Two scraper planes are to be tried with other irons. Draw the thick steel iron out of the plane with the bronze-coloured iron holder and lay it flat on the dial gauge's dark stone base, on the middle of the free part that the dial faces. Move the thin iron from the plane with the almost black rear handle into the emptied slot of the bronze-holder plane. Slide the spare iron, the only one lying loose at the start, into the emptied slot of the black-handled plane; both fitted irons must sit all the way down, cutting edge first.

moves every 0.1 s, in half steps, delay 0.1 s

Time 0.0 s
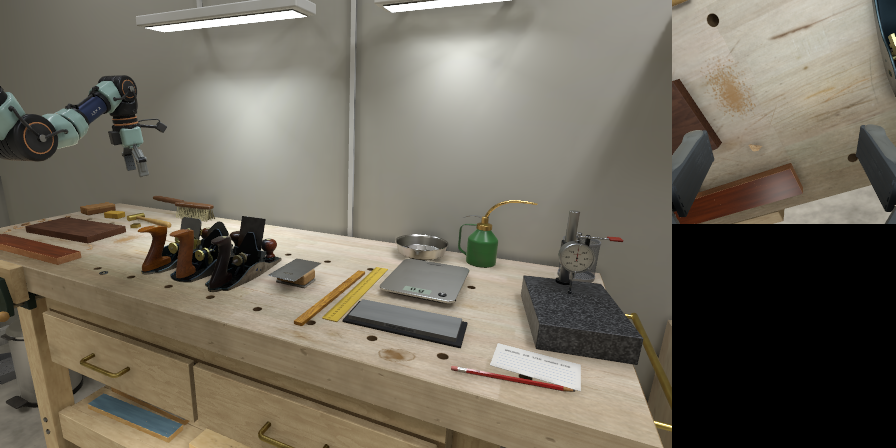C515 R356542551505599514567507426096e334512475

hold
R502500499501506502500
R505500497502516504500
R508500494503524505500
R511500492505532504497
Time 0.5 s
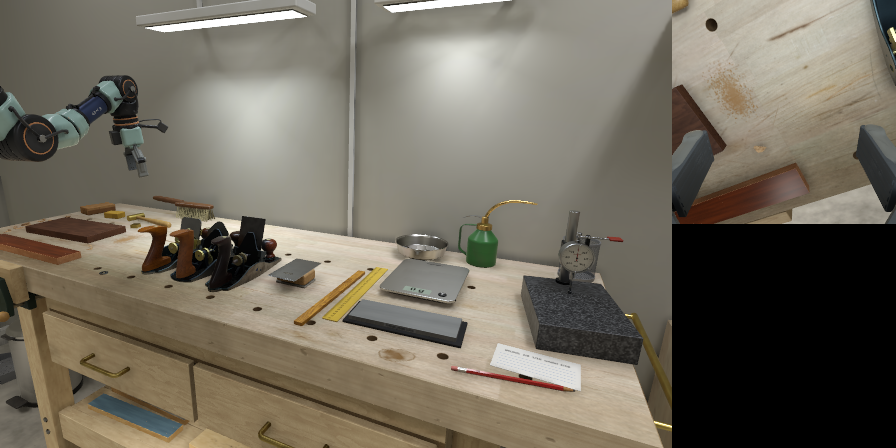C515 R357542550504599514558509419096e335513474

R513500491506534506500
R513500491504536507500
R513500491505538509500
R511500492506536508500
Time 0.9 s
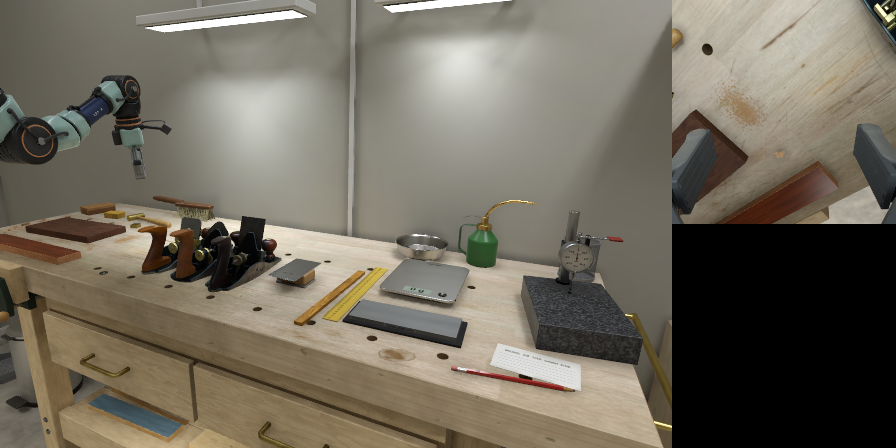C515 R360542548503598517534515407093e336514471

R512500489506536506500
R510500490504536507497
R511500492505536509500
R513500491505536509500
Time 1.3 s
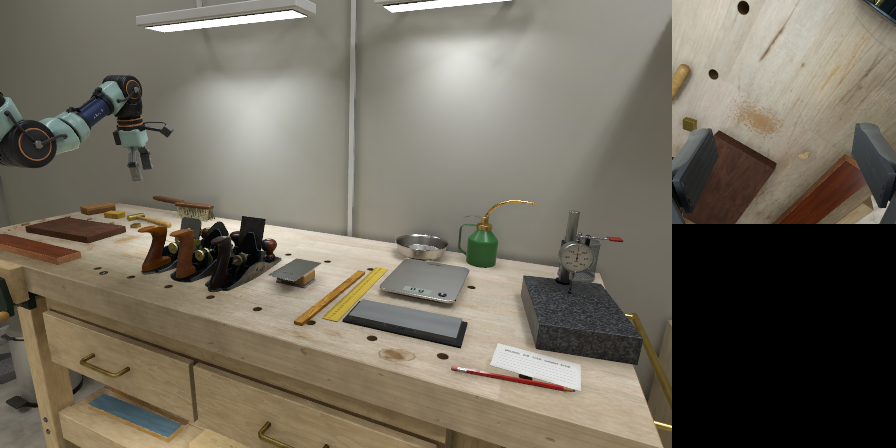C515 R363542546503598520506520402090e337515469

R513500491504536507500
R511500492504534507500
R513500491505534509500
R513500491505536509500
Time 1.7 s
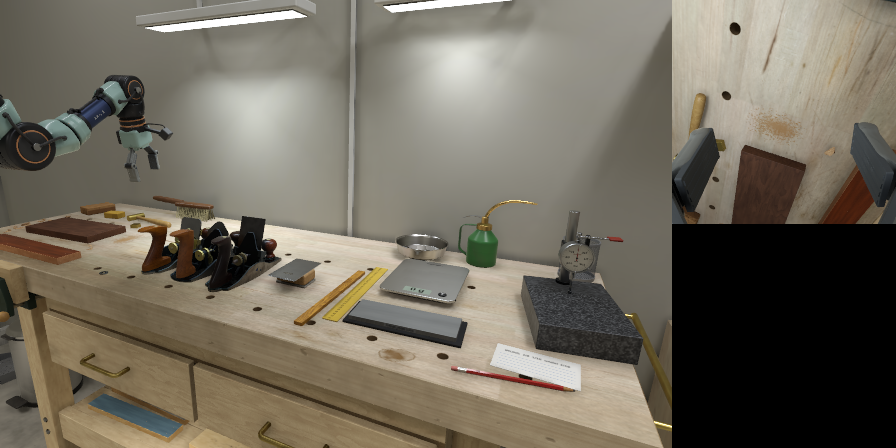C515 R366542544502597523478523405090e337517467

R513500491505536509500
R511500492505536509500
R513500491505536509500
R513500491506534511500
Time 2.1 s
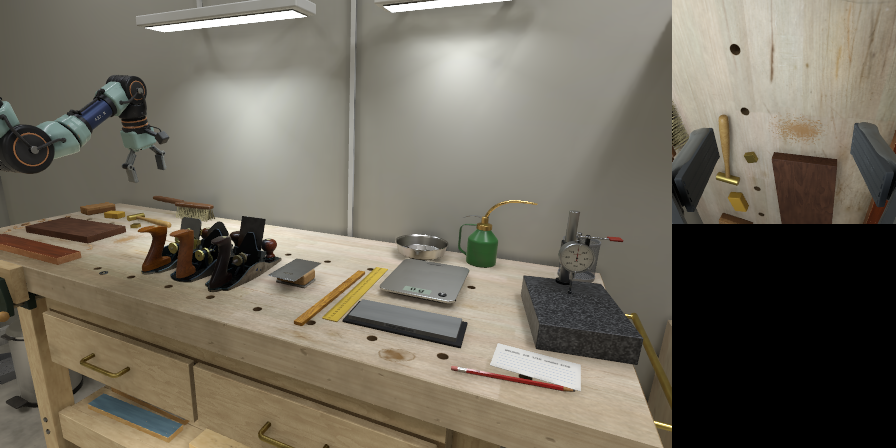C515 R368542542502597526452524416090e338518464

R512500489504536512500
R510500490503536510500
R513500491505536509500
R513502491506536511500
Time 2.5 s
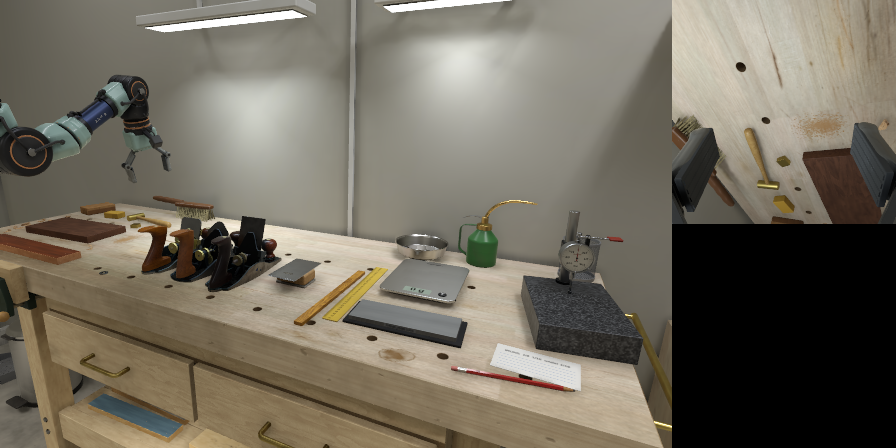C515 R371541540502596528429521433090e339519462

R513500491506536511500
R513500491505534509500
R513500491506534511500
R511500492504536512500
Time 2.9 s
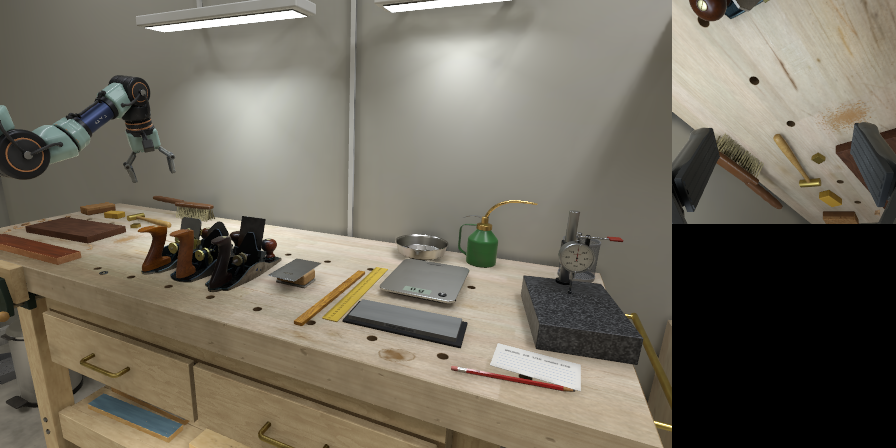C515 R374542538503595532412517455090e339520459

R513500491504536512500
R513500491506534511500
R513500491506534511500
R511500492504536512500
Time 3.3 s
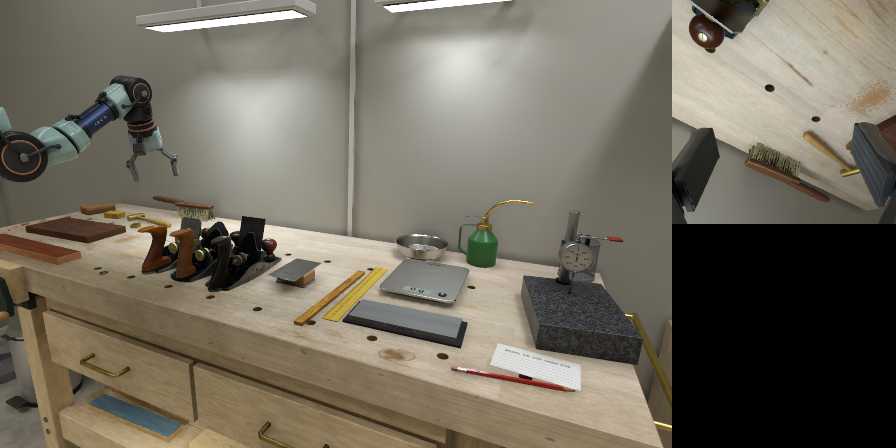C515 R377542536503594534402510481090e339521457

R511500492504536512500
R511500492507534512500
R513500491507534512500
R512500489505534513500
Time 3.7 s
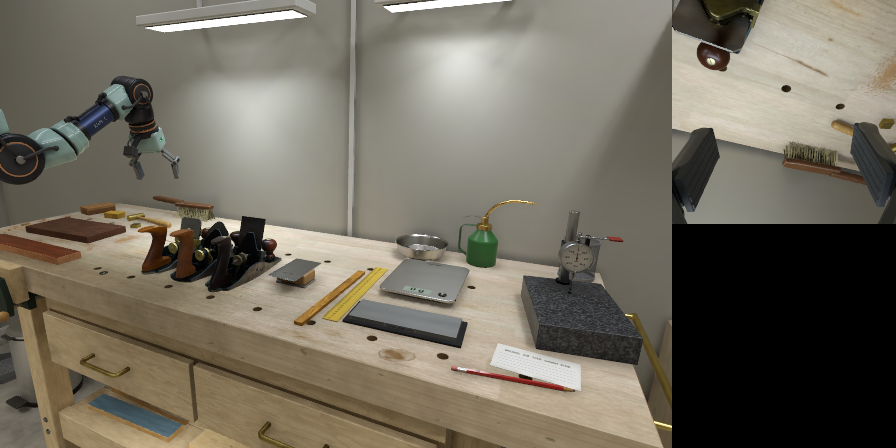C515 R379542534504593537400501508090e339521455

R513500491505536513500
R513500491505534513500
R513500491507534512500
R513500491507534512500
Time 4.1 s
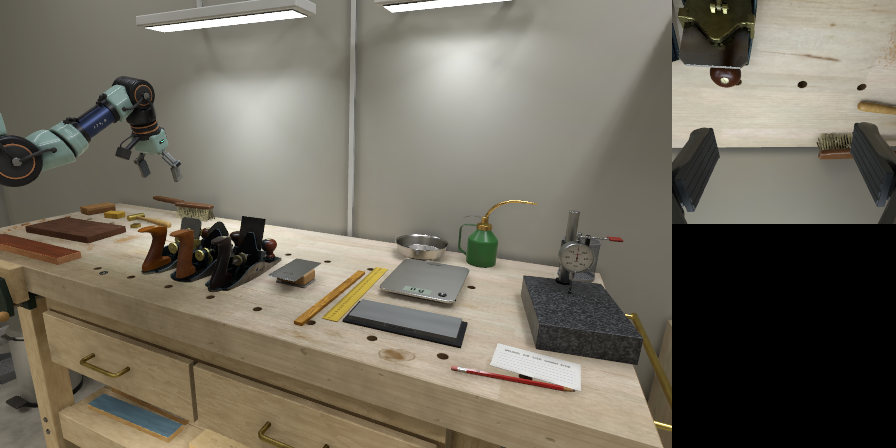C515 R382541532505592540407490534090e340522453

R511500492505534513500
R513500491505534513500
R513500491505534513500
R513500491507534512500
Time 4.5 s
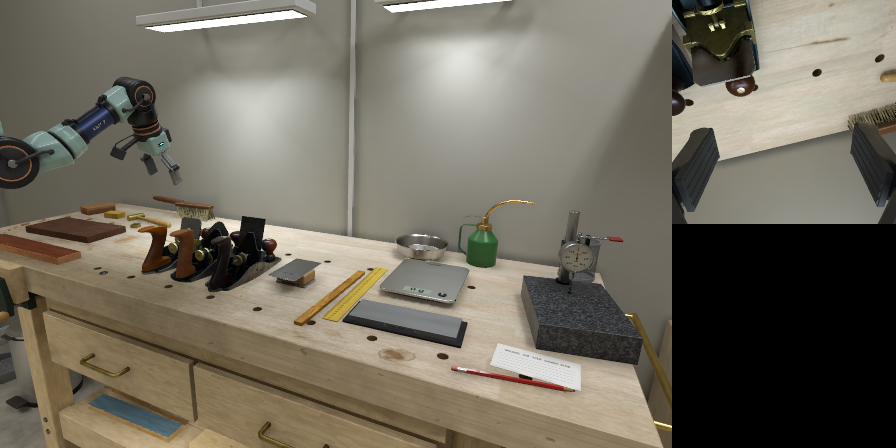C515 R385542530506591542420479557090e340523451

R511500492508534514500
R512500489506534515500
R513498491506534515500
R513500491508534514500
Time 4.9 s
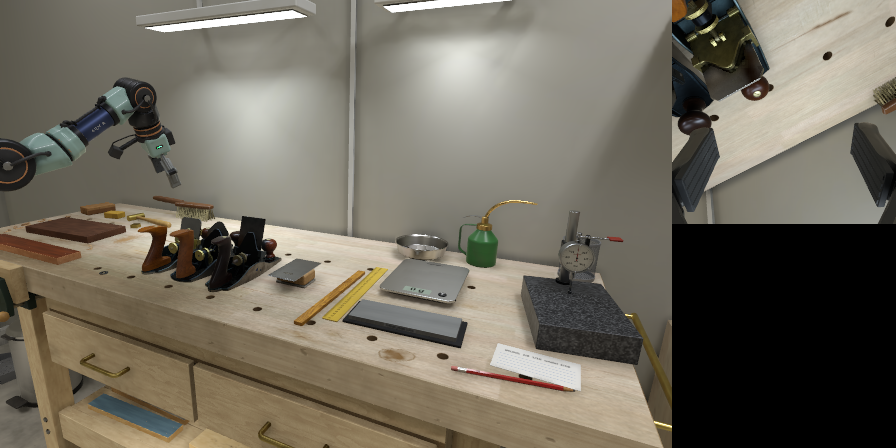C515 R388541528508589545440468574090e340523449

R513500491508534514500
R512500489508532514500
R513500491508534514500
R511500492506534515500
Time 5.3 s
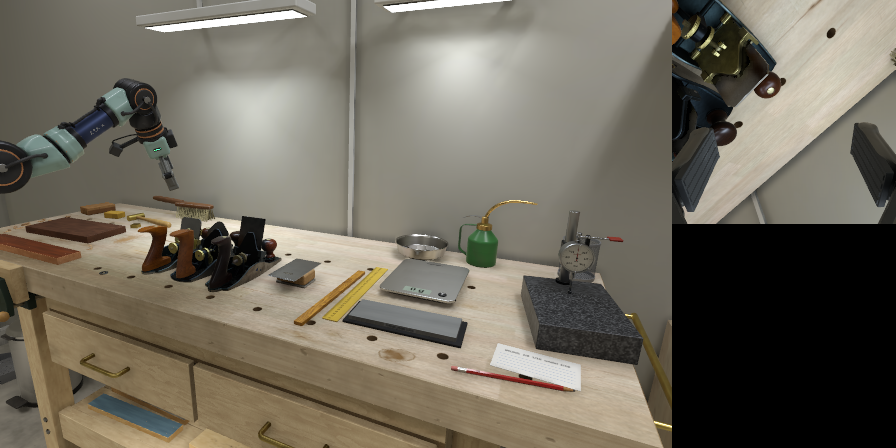C515 R391541525510587547465458584090e339524447

R511500492507532517500
R513500491509532516500
R513500491509534516500
R513500491509534516500
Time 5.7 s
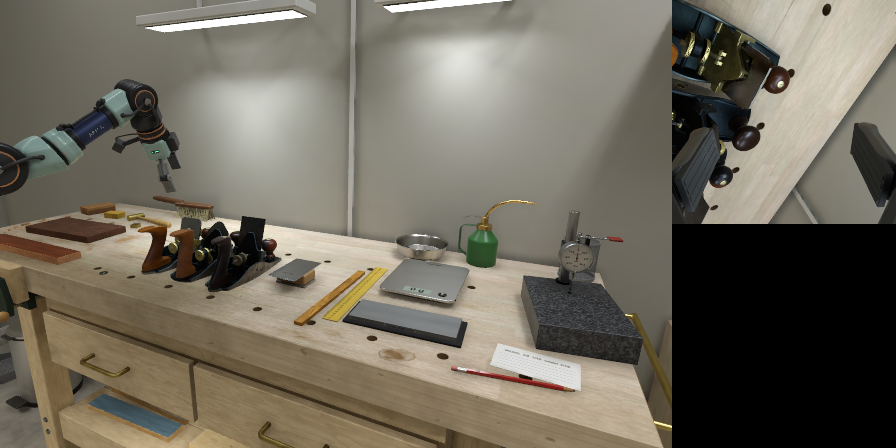C515 R393541524511586550492451587090e339524445

R513500491509532516500
R513500491507532517500
R513500491507532517500
R513500491509532516500
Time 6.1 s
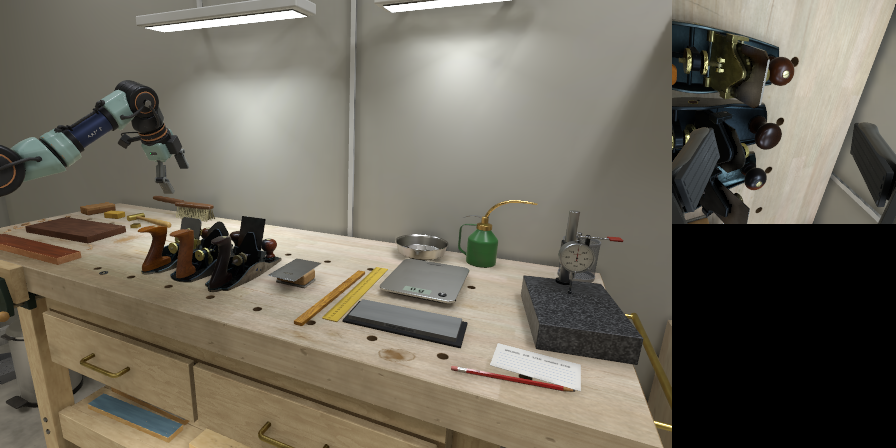C515 R396541522513585552520447582090e339525443

R512500489509532516500
R510500490509532518500
R513500491509532518500
R513500491509532518500
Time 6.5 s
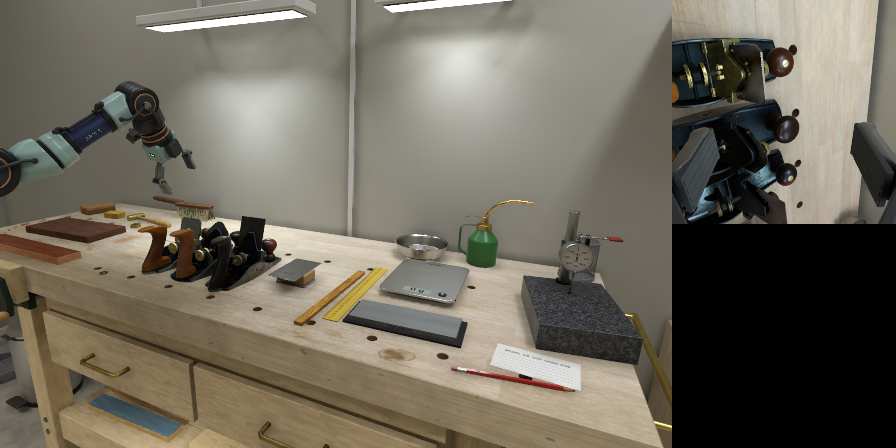C515 R399541519515583554546446570090e339525442

R513500491509532518500
R513500491509532518500
R513498491509532518500
R513498491509532518500
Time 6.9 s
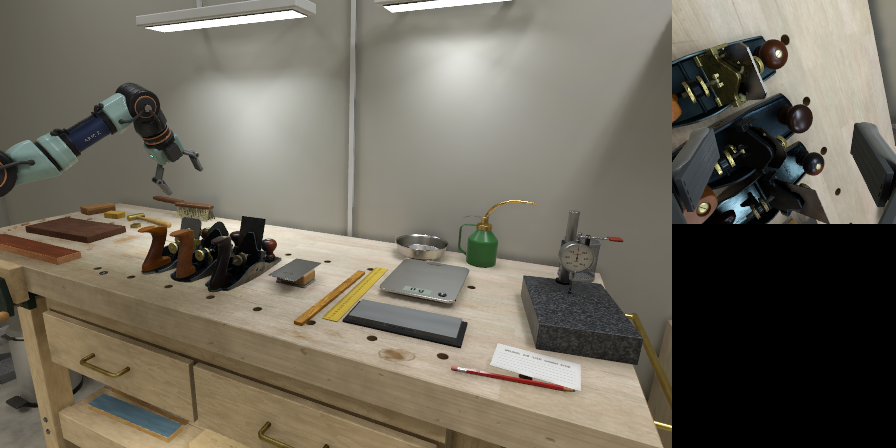C515 R402541517517581556568449552090e338525440

R513500491509532518500
R513500491509530518500
R511500492511530517500
R511500492512532518500
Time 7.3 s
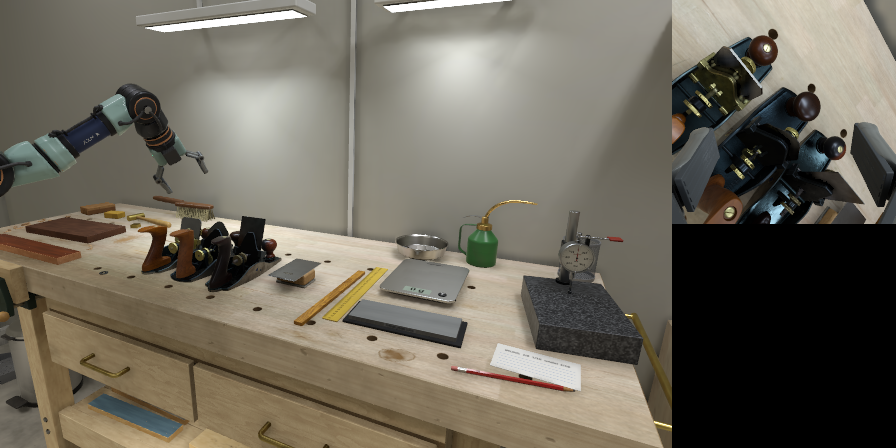C515 R405541515520579558585457530090e338526439

R512500489510530519500
R515500490509530518500
R513500491511532517500
R511500492511532517500
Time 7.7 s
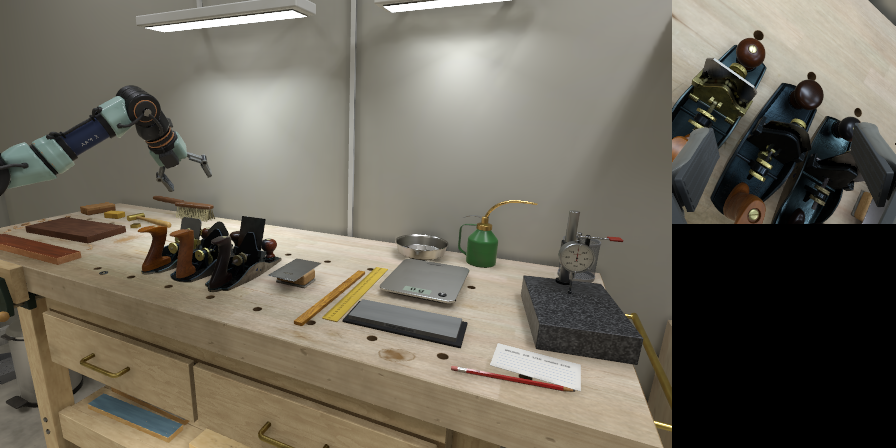C515 R408541513522577560595468506090e337526438

R513500491510530519500
R513500491510530519500
R513500491511532517500
R513500491511530517500
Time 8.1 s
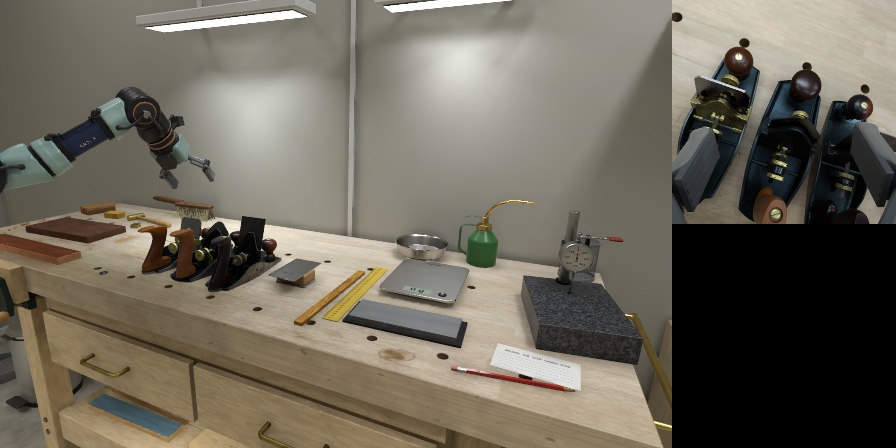C515 R410541511526576560597482481090e337526437

R510500493508522514500
hold
hold
R502500499500502500500
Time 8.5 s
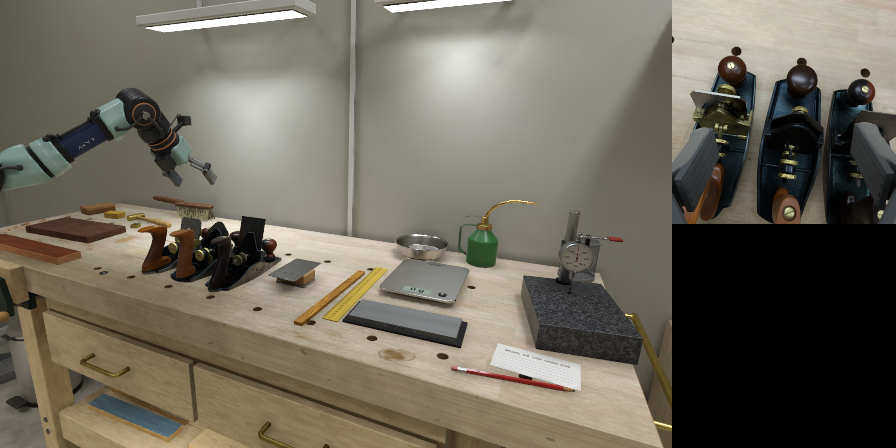C515 R412541510527575560595489471090e337526436

R506500494506514506500
R510500493509522513500
R508500494508522514500
R507500496505516509500
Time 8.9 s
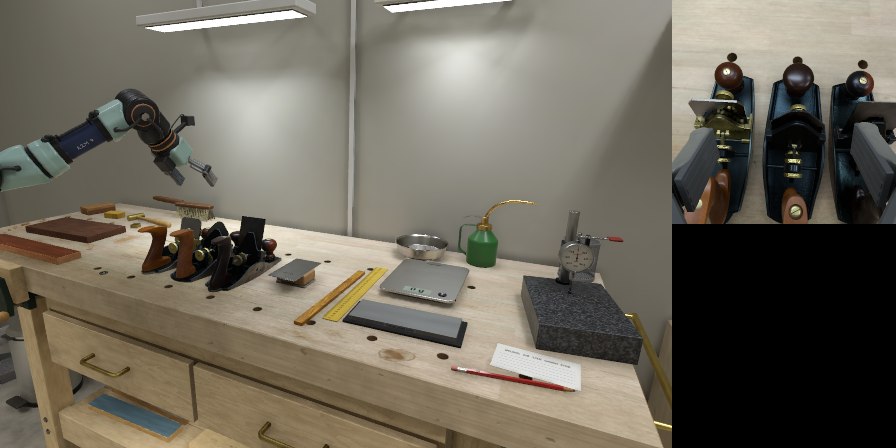C515 R413541509529574560591498459090e337526436

R503500496503508505500
hold
hold
hold
B503503500
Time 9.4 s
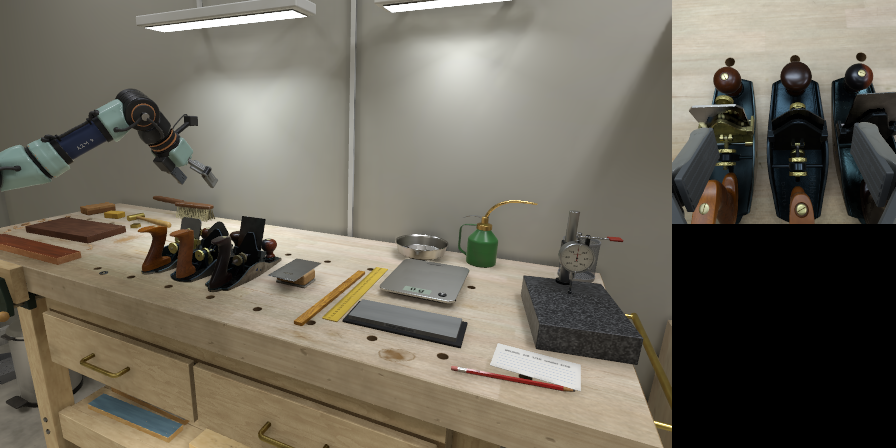C515 R414541509529574560590500456090e337526436

B512511500
B523522500
B533531500
B538536500
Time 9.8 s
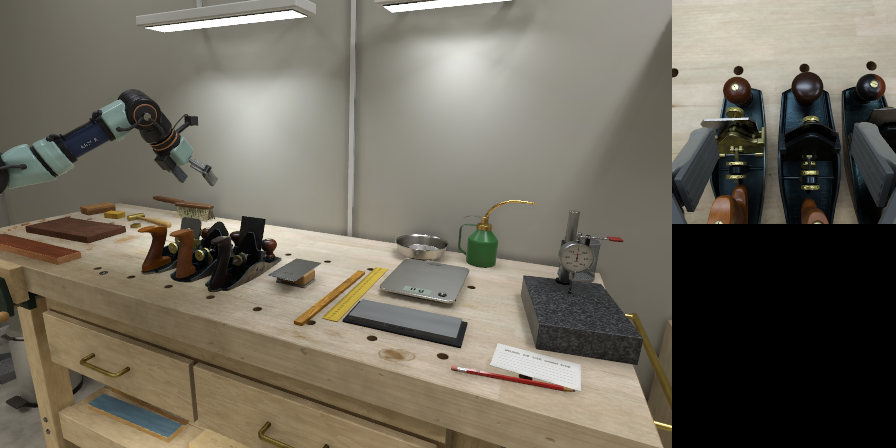C515 R410541520529574560590500456090e333526447

B538535500
B532530500
B523522500
B511510500
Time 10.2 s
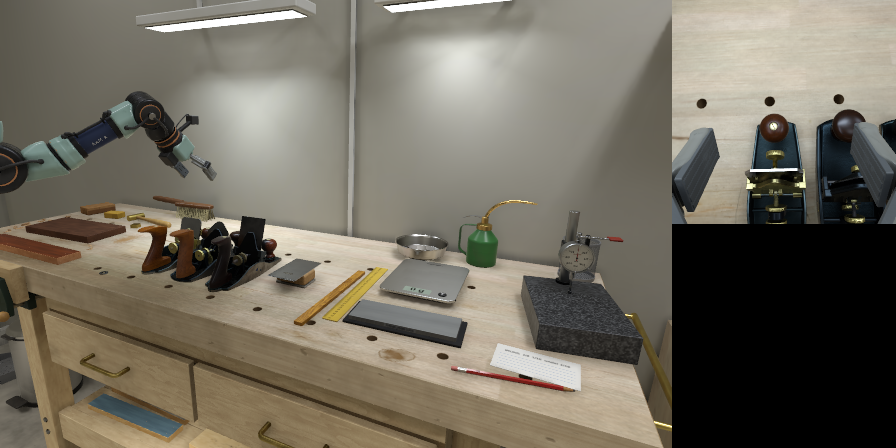C515 R404541539529574560590500456090e328526466

hold
hold
hold
hold
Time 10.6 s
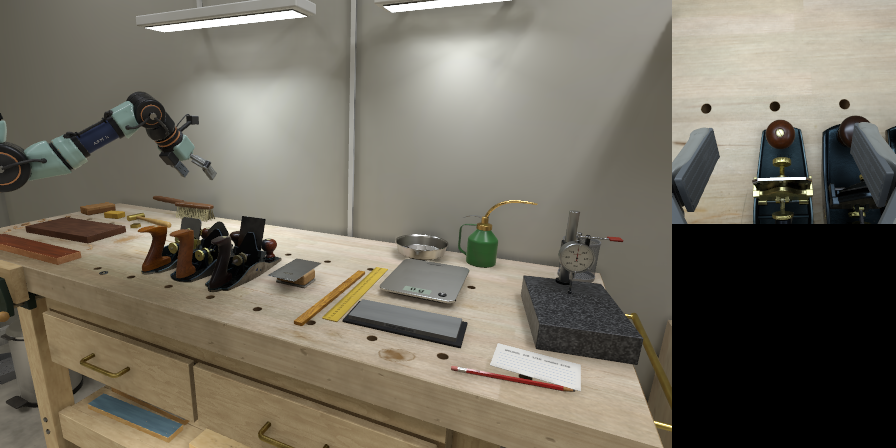C515 R405541539529574560590500456090e328526466

hold
R500504500
R500514500e500514500
R500530500e500532500
R500540500e500542500
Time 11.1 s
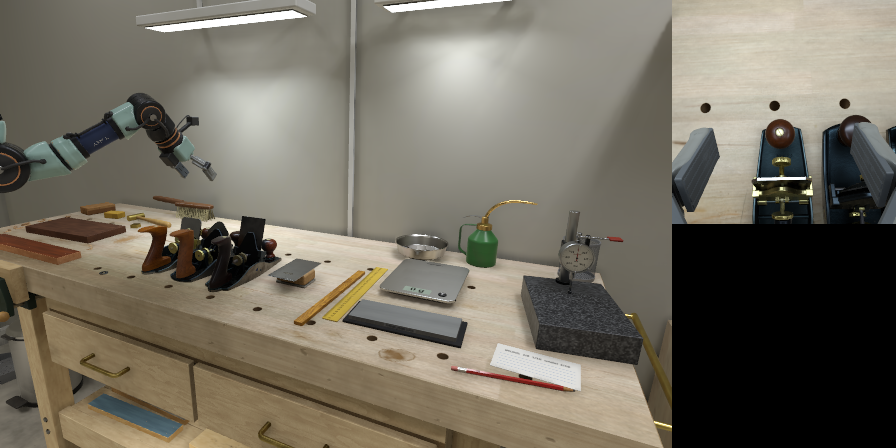C515 R405543539529574560590500456090e327530466

R500538500e501542502
R500528500e501532502
R500512500
hold
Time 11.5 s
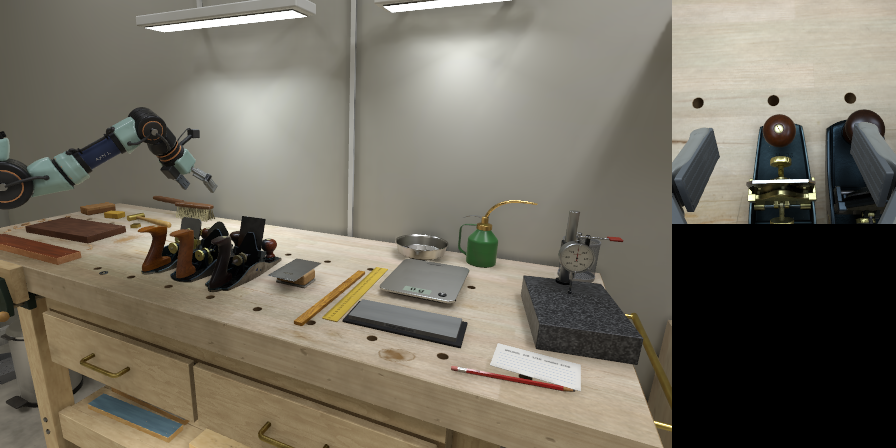C515 R405551539529574560590500456090e328536466

hold
hold
hold
R499512503491500500494
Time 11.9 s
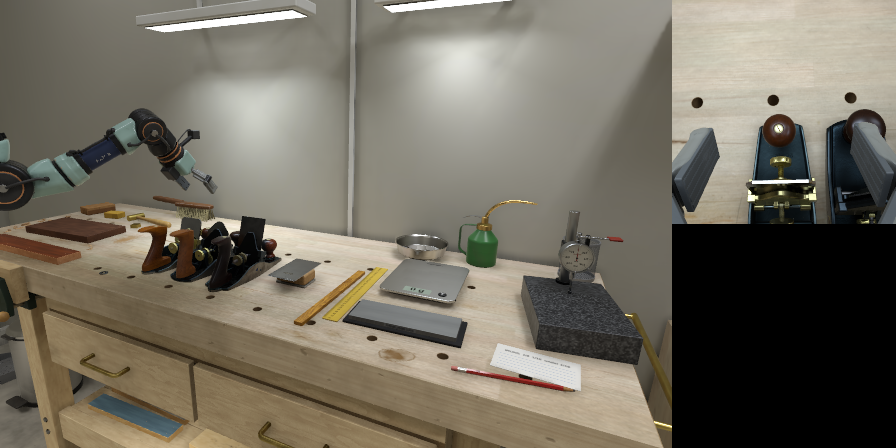C515 R405551539529574560590500456090e328536466

R497522504482500501486
R497530506473500501500
R496538505467500502487
R495538507465500503500
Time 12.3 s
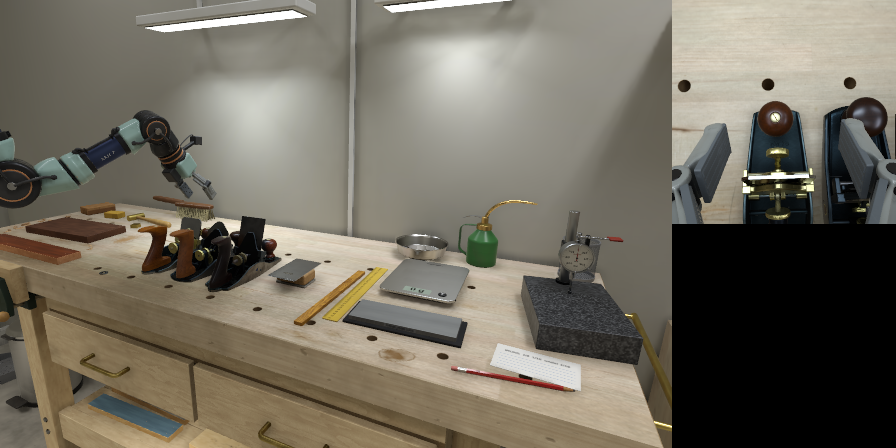C515 R404557540529584545590493456071e330535470

R494538506465500503490
R496536505465500503500
R496538505464500501491
R495534503464502501500
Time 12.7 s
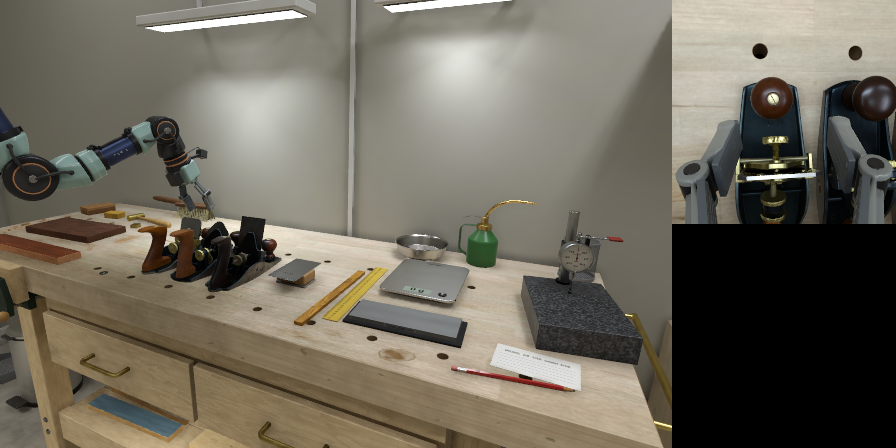C515 R403566541527594521590483460056e334532478

R494532501464502501492
R495530498466502500500
R494528497465504498493
R494524494465504498500
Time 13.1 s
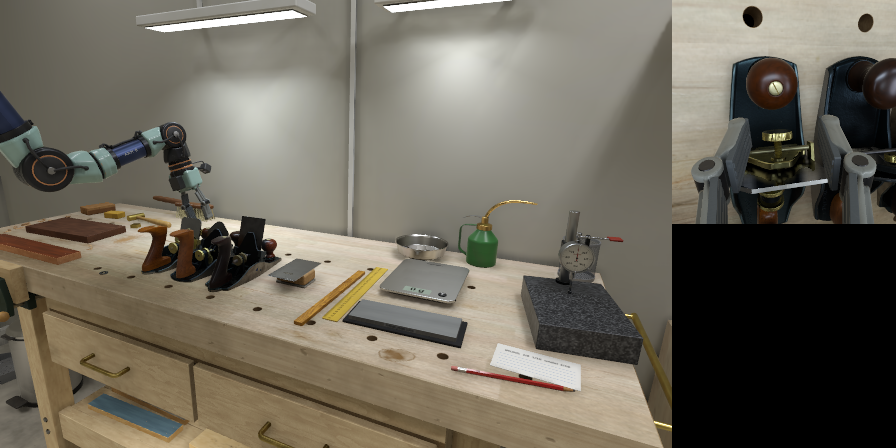C515 R402572541528596496589473464043e337529486

R494522494465504498495
R494522494470504498500
R497520495477504499500
R502522492486502499500
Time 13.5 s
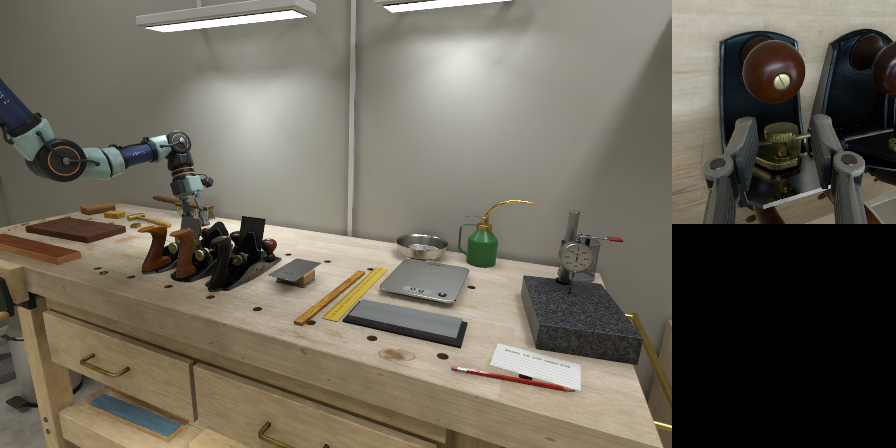C515 R401577540528592473588464468038e339525493

R504524491493502499500
R502516495
R502504499
hold
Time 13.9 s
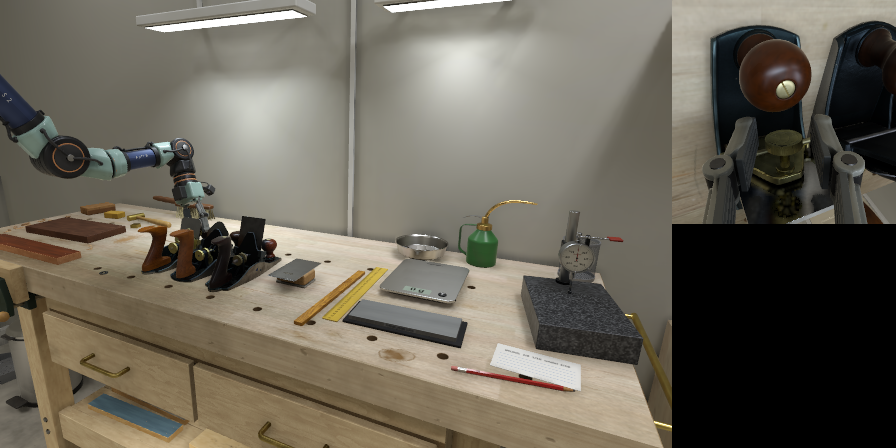C515 R401580538528591470587462469038e339524494

R500500500500500500472
hold
hold
hold
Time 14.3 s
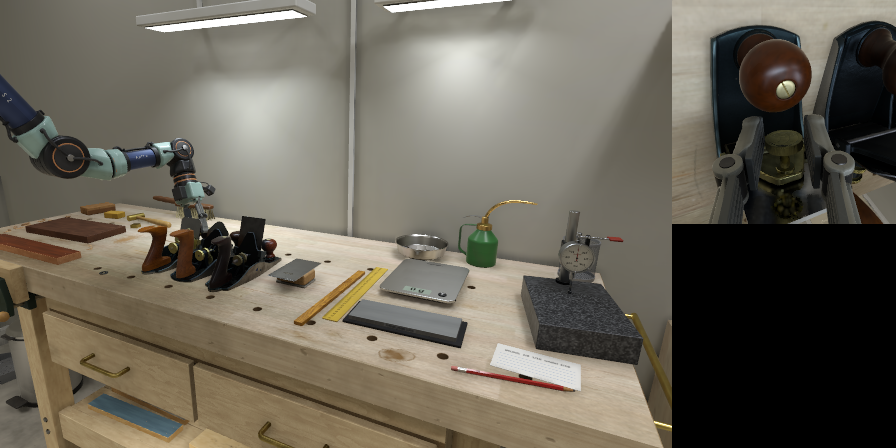C515 R401580538528591470587462469026e339524494

hold
hold
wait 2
R503500501507504512500
R503498501513508525500
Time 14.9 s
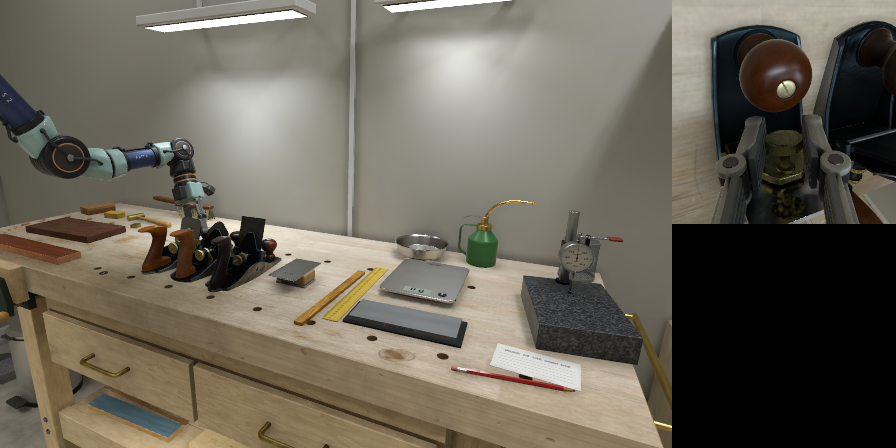C515 R401580538527591470587463468025e341524494

R504498500515508528500
R504498500515508528500
R504498498515510528500
R504500498513510529500
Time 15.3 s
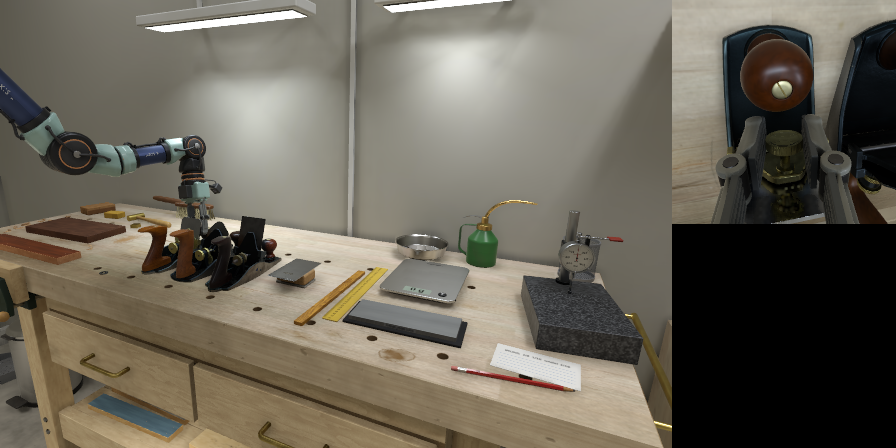C515 R402580538506598480590486459025e347521494

R504500498513510529500
R504500498514508526500
R504500498509504516500
R502500499503500505500
